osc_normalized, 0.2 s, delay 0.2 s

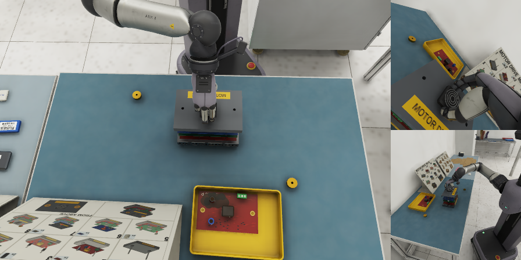R 449 -325 148, 0 0 -100, 86 -52 0, 37, tips 12 14 105, 20 63 105, 5 63 105, -8 36 47. Base. Camera 711 -471 775, -34 13 -93, 47 88 -5

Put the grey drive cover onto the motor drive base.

[-0.001, 0.000, -0.085, 0.000, 0.000, 0.000, 0.46, 0.000, 0.000, 0.000, 0.000, 0.000, 0.000, 0.000, 0.000, 0.000, 0.000, 0.000, 0.000, 0.000, 0.000, 0.000]
